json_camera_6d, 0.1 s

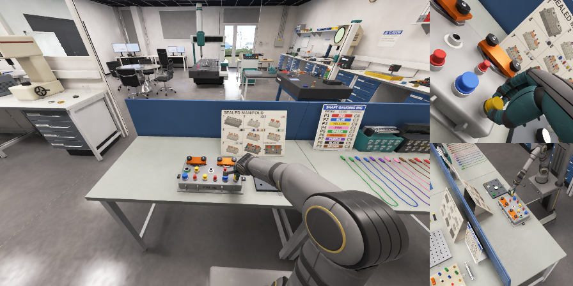R 108 164 704, -1 81 59, 4 -59 81, 14, tips 12 26 104, 20 53 105, 5 53 105. Base. Camera 639, 0 -81 -59
{"arm": {"position": [0.108, 0.164, 0.704], "rotation": [-0.999, -0.028, 0.027, 0.039, -0.590, 0.807], "gripper": 0.014, "thumb": [0.012, 0.026, 0.104], "index": [0.020, 0.053, 0.105], "middle": [0.005, 0.053, 0.105]}, "base": [0.000, 0.000, 0.000]}

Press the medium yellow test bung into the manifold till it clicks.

{"arm": {"position": [0.108, 0.163, 0.703], "rotation": [-0.999, -0.029, 0.028, 0.039, -0.589, 0.807], "gripper": 0.000, "thumb": [0.014, 0.036, 0.101], "index": [0.019, 0.048, 0.103], "middle": [0.005, 0.048, 0.103]}, "base": [0.000, 0.000, 0.000]}
